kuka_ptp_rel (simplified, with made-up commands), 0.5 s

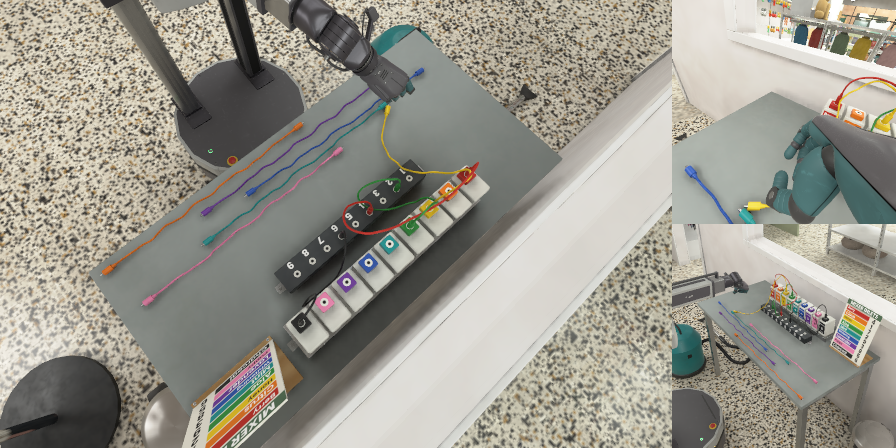R joints -11 84 56 32 -53 -9, 643 234 174, -17 43 -89, 96 29 -4, 5, tips 17 31 104, 18 65 105, 6 36 87, -9 31 79, -18 32 70. Torso joints 662. Base. Camera 1008 -258 948, -20 18 -96, 61 79 2

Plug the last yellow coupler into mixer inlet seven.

PTP_REL {A1 2.71, A2 -12.20, A3 60.1, A4 15.55, A5 -2.08, A6 -27.05}
